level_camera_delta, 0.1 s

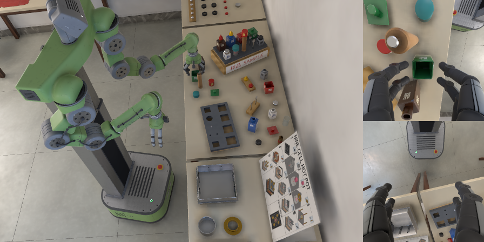R -262 1402 918, 0 100 0, 20 0 98, 126, tips 18 -74 147, 18 74 147, -18 74 147, -18 -74 147. L -90 1537 1438, 0 100 0, -100 0 1, 61, tips 18 39 147, 18 -38 146, -18 -38 146, -18 38 146. Base. Camera 1612, -9 82 57, 99 11 0

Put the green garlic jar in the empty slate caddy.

R500500500500500500500 L500518500500500500501t500500500i500500500m500500500r500500500
